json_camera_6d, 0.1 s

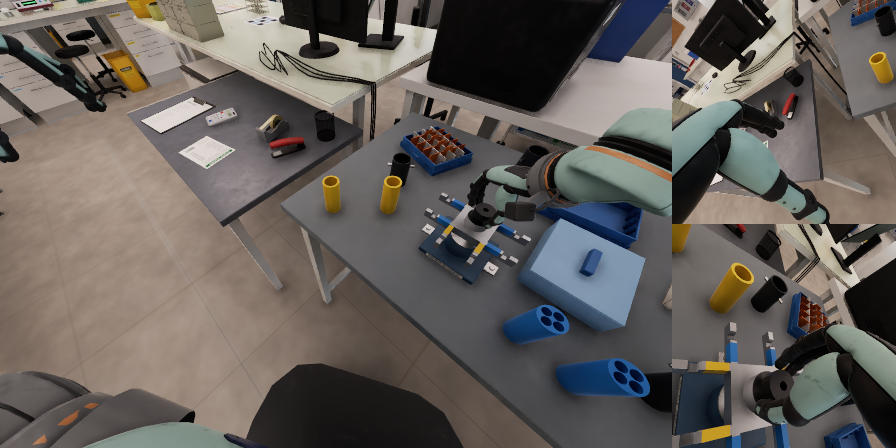R 252 -22 387, 7 60 80, -8 -80 60, 36, tips 13 15 104, 18 64 105, 4 63 105. L -309 -109 245, 6 59 80, -26 78 -56, 81, tips 13 10 103, 18 -89 104, 3 -90 105. Base. Camera 439, -5 -59 -80
{"right": {"position": [0.252, -0.022, 0.387], "rotation": [-0.995, 0.101, 0.009, -0.075, -0.796, 0.601], "gripper": 0.036, "thumb": [0.013, 0.015, 0.104], "index": [0.018, 0.064, 0.105], "middle": [0.004, 0.063, 0.105]}, "left": {"position": [-0.309, -0.109, 0.245], "rotation": [0.963, 0.179, -0.200, -0.263, 0.784, -0.562], "gripper": 0.081, "thumb": [0.013, 0.010, 0.103], "index": [0.018, -0.089, 0.104], "middle": [0.003, -0.090, 0.105]}, "base": [0.000, 0.000, 0.000]}

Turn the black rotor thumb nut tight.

{"right": {"position": [0.254, -0.023, 0.386], "rotation": [-0.947, 0.286, -0.148, -0.317, -0.750, 0.580], "gripper": 0.027, "thumb": [0.013, 0.020, 0.104], "index": [0.018, 0.059, 0.105], "middle": [0.004, 0.058, 0.105]}, "left": {"position": [-0.308, -0.109, 0.245], "rotation": [0.963, 0.180, -0.199, -0.262, 0.784, -0.562], "gripper": 0.081, "thumb": [0.013, 0.010, 0.103], "index": [0.018, -0.089, 0.104], "middle": [0.003, -0.090, 0.105]}, "base": [0.000, 0.000, 0.000]}
